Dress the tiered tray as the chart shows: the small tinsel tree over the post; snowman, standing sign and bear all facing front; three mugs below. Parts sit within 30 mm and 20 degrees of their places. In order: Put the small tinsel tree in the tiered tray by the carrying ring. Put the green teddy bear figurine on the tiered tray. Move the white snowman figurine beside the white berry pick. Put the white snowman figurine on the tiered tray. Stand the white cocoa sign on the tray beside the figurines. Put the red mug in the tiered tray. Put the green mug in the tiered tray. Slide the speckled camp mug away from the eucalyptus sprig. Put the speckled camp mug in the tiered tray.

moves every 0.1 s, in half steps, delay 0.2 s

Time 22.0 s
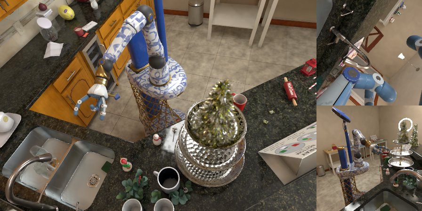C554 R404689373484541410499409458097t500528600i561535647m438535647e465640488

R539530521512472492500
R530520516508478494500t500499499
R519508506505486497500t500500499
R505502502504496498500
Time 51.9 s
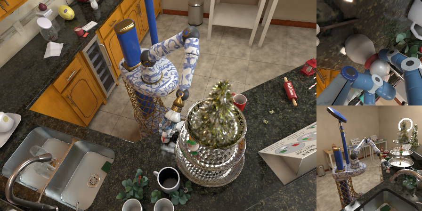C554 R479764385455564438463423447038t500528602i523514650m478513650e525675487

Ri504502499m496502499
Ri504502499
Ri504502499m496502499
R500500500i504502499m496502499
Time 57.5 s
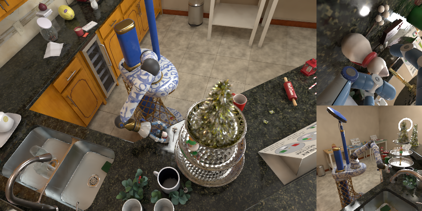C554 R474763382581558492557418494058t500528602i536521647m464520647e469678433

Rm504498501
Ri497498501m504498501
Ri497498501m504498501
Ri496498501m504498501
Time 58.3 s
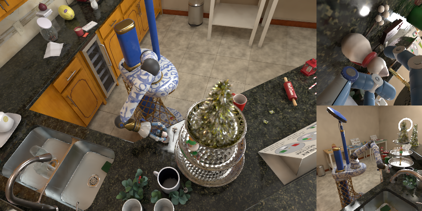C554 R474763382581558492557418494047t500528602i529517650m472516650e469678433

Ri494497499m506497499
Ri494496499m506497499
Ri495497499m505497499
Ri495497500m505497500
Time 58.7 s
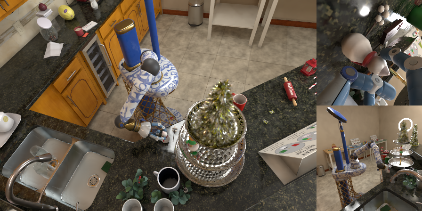C554 R474763382581557492557418494039t500528602i523514649m477514649e469678433

Ri494497499
R500498500
R500482500
R500460500i496498499
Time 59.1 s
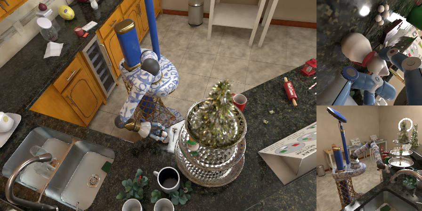C554 R474762382581557492557418494037t500528602i522512650m477512650e469678433

R504436504499508498500i496500500
R509416513499518498500e515436553
R520404526499534498500e524412589
R528398535498550496500e518394627
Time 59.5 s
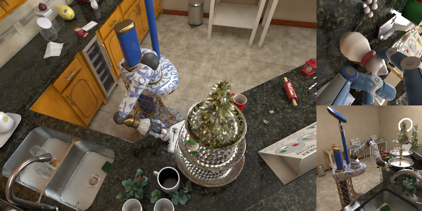C554 R475749383581557486556418491036t500528602i523511650m477511650e471668441

R531398540497554495500
R530400539498554496500
R528410533498550496500
R525422532498544496500
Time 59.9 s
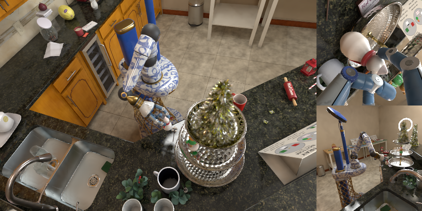C554 R481728390571554454546416471036t500528602i523511651m477511650e470645475

R520430528498542496500e340490650
R519430524499540498500
R519428524497538499500
R516440519496532500500
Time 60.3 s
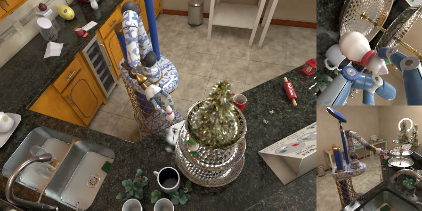C554 R486712396554552434532415459036t500528602i523511651m477511650e441641508

R511460513497522499500
R507480505499512498500
hold
R500498500
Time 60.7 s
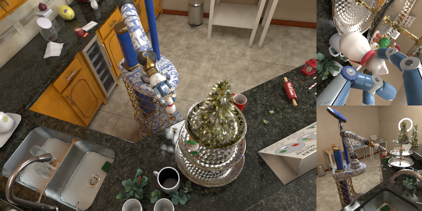C554 R489703399542550424525414456036t500528602i523511651m477511650e441642519

hold
hold
B500503500
B501510500
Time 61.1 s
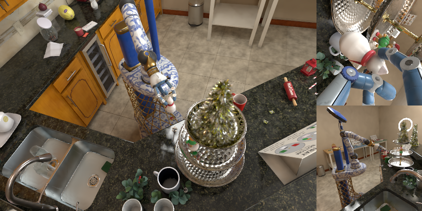C554 R489703399542550424524413456036t500528602i523511651m477511650e441642519

B502518500
B503526500
B503534500
B503540499
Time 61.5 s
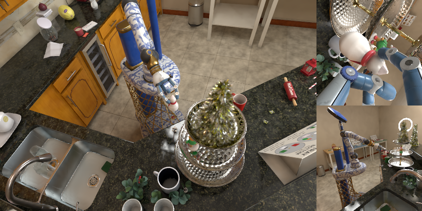C554 R495703403542550424524413456036t500528602i523511651m477511650e447642523

B504545499
B505549500
B505550500
B504550499
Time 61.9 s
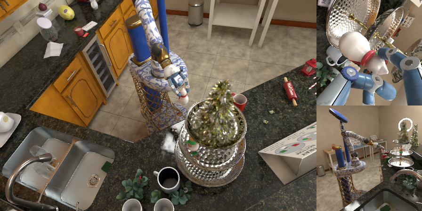C554 R511703414542550424524413456036t500528602i523511651m477511650e463642534

B504548499
B504544500
B504539500
B503533500
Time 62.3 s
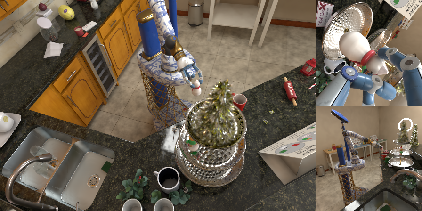C554 R528703426542550424524413456036t500528602i523511651m477511650e480642546

B502525500
B501517500
hold
hold
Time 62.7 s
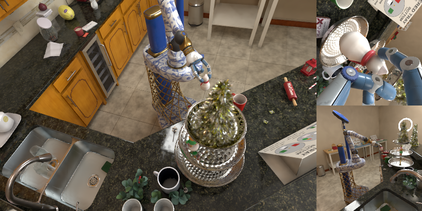C554 R537703432542550424524413456036t500528602i523511651m477511650e490642553

hold
hold
hold
hold
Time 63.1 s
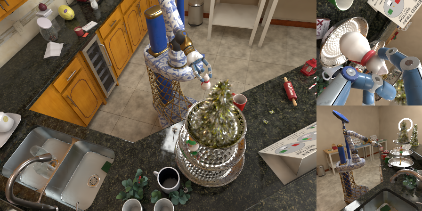C554 R537703432542550424524413456036t500528602i523511651m477511650e490642553

R511498490500506500500
R522496482499514498500
R529494477497518499500
R529492477497518499500
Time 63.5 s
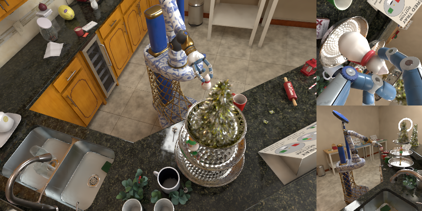C554 R540702429537550421521413455036t500528602i523511651m477511650e493641551

R531492476497520499500
R529490477497520499500
R526492480498516501500
R525490483497514499500
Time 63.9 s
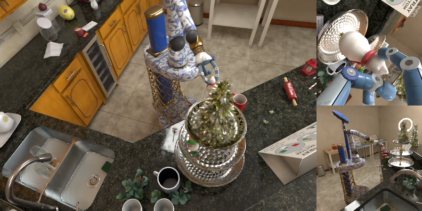C554 R545701424526548416514412454036t500528602i523511651m477511650e507640549

R525492483499514498500e580510503
R524492481497514499500e586516507
R522496482498514501500e588522506
R522496482500514500500e589526503
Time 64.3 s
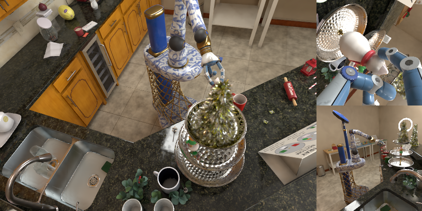C554 R550699420517547413509412454036t500528602i523511651m477511650e525642550

R531490473498522501500e623550504
R550486457496534500500e688602497
R567488445497542499500e712652474
R576490436498548501500e687684437
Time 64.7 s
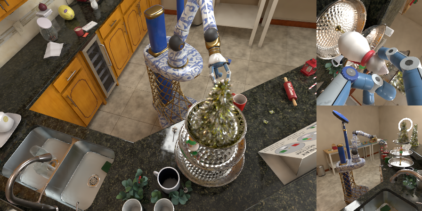C554 R557697413502545411501411455036t500528602i523511651m477511650e554655550

R572490433496550502500e634680405
R561490443494542501500e575636398
R551492455494534501500
R538490468496524500500
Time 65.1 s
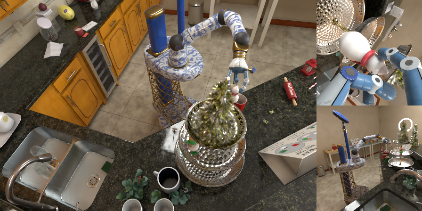C554 R573695398468544416485410459036t500528602i523511651m477511650e584691531

R525494479497514499500e498514454
R511494490497506499500
hold
hold
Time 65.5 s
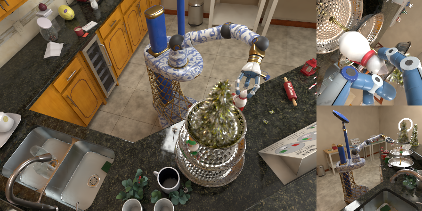C554 R577694394459542419481409462036t500528602i523511651m477511650e585697519

hold
R485498487496498500500e497490499
R467496474492498502500e495484498
R451496459489496501500
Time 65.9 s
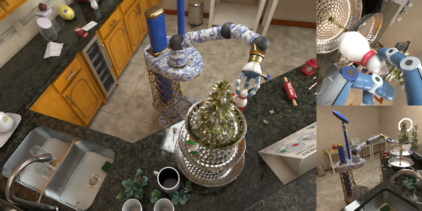C554 R576694393460541418481409464036t500528602i523511651m477511650e585696519

R442500450487496500500
R442506450489498501500
R448510454
R454516456
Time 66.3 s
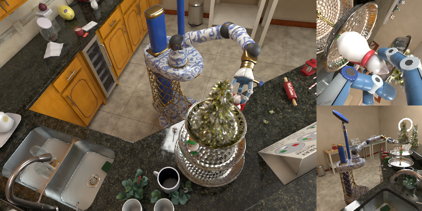C554 R564694384461534415482406470036t500528602i523511651m477511650e583695516

R458524460
R470532466500498500500
R476536469502498499500
R479534470509500496500
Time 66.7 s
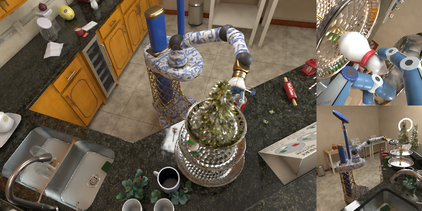C554 R555699375461534414483406471036t500528602i523511651m477511650e581694508

R483528470518500491500
R487522473522498491500
R488518479522498491500
R491518487514500493500
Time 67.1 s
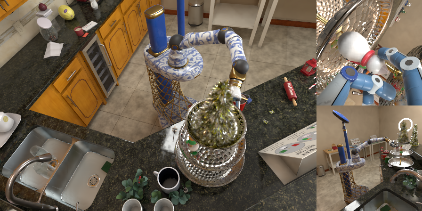C554 R551706368463545419478411460036t500528602i523511651m477511650e575691500

R496518493
hold
R501504502
R498502501502500499500
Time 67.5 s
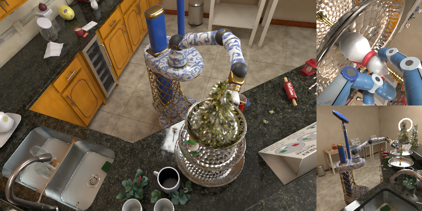C554 R550710367464551422475414455037t500528602i522512651m477512650e573690496

hold
R500500500
Ri505503500m495503500
hold
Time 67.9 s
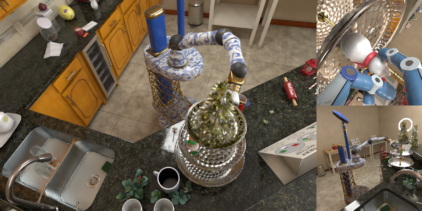C554 R550710367465552422475415454037t500528602i522512651m477512650e573690496

Ri505503500m495503500
Ri506503500m494503500
Ri503502499m497502499
Ri503502499m497503499
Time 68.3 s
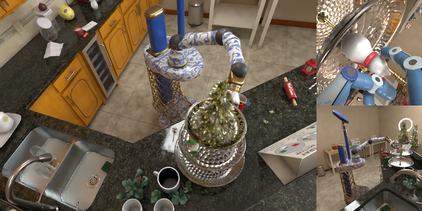C554 R550710367465552422475415454045t500528602i527515651m472515650e573690496

Ri503502499m497503499
Ri503502499m497503499
Ri503502499m497502499
Ri503502499m497502499
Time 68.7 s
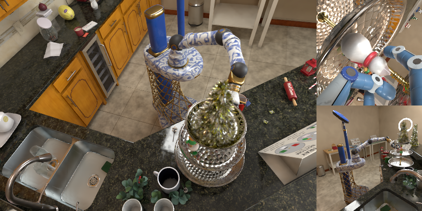C554 R550710367465552422475415454051t500528602i531517650m468518649e573690496

Ri503502498m497502498
Ri503502499m497502499
Ri503502499m496502499
R501498502i504503499m496503499
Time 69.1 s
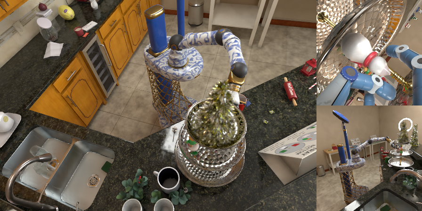C554 R550710367465552422475415454056t500528602i534519648m465520647e573690496

R507490510i504503499
R516478519i503502499
R526470530
R533466540m499500500
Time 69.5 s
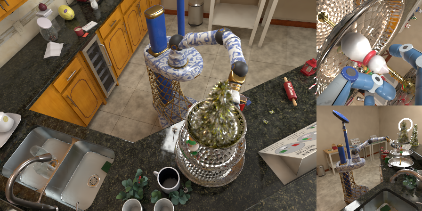C554 R553707370465552422475415454062t500528602i538522647m462523647e573689498

R539466548
R545472556
R534474568
R517472579
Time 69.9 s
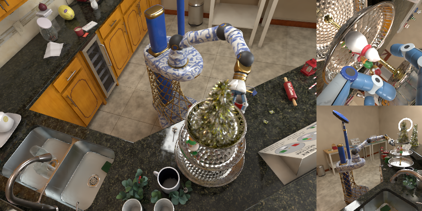C554 R561701379465552422475415454063t500528602i539523647m461522647e577687507

R493474577
R477478567
R476484550
R483490533
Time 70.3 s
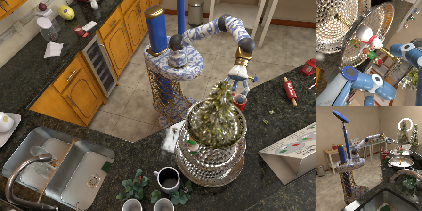C554 R561695395465552422475415454063t500528602i539523647m461522647e579682523

R492496515
hold
hold
hold
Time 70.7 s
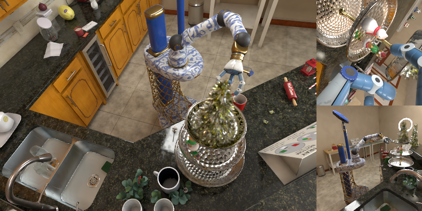C554 R559694400465552422475415454063t500528602i539523647m461522647e579681528

hold
R496496502
R491486504500496500500
R483472506500494500500
R470460508502492499500
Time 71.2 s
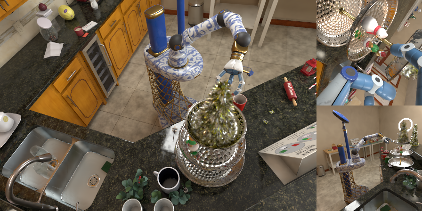C554 R558693400466552422476415454063t500528602i539523647m461522647e578679528

R461452511503488501500
R450448511503484501500
R435450512504484500500
R423456511505482502500
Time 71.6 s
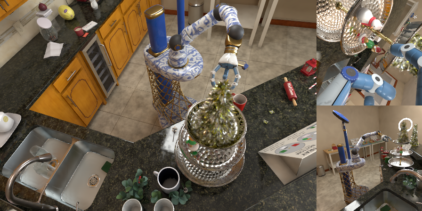C554 R550683402473553420480415451063t500528602i539523647m461522647e570668532

R415468508505478502500
R408486508510476502500
R403508503513476503500
R405532498513474503500
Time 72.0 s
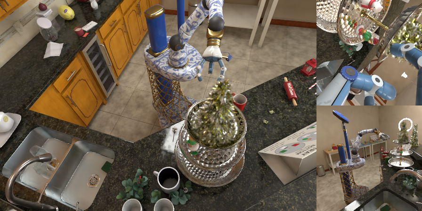C554 R532676405485557419490418444063t500528602i539523647m461522647e551652535

R411554497513470503500
R420574497513468503500
R436594496515466504500
R454608496515466504500
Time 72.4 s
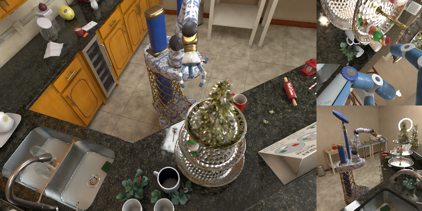C554 R513688405501564424505424436063t500528602i539523647m461522647e523641533

R469614500513466503500
R486616507512466501500e393514455
R499612512512466501500e409520451
R507604514509468500500e421524452
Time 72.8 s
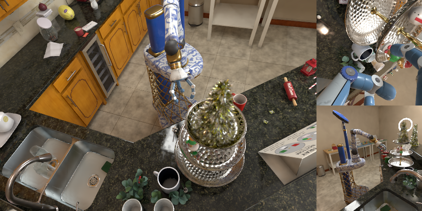C554 R506713405519572433524431432063t500528602i539523647m461522647e496641524

R512594516509472500500e432526458
R515578517506478499500e447526464
R517560516504482500500
R512540512504486500500
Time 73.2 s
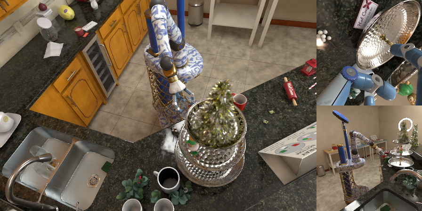C554 R509734408532576443539435435063t500528602i539523647m461522647e480646514

R508522507
R504508503500498500500
hold
hold
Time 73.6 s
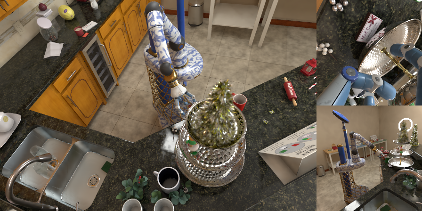C554 R512740410536576447543436437063t500528602i539523647m461522647e476649511

hold
R501516497
R501536493502498499500
R504556489
R507572488
